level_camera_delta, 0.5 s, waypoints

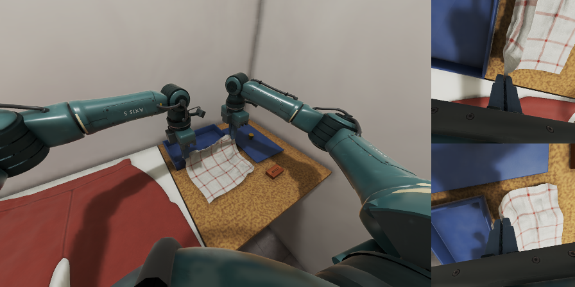R 70 361 483, 0 100 -1, 54 -1 -84, 2. L -108 360 370, -1 100 0, 54 1 -84, 2. Base. Head -17 40. Camera 1271, 0 64 77, 100 0 0

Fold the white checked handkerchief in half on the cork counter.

R515511480515496510502 L521510474515496510502 B500500500 E499500
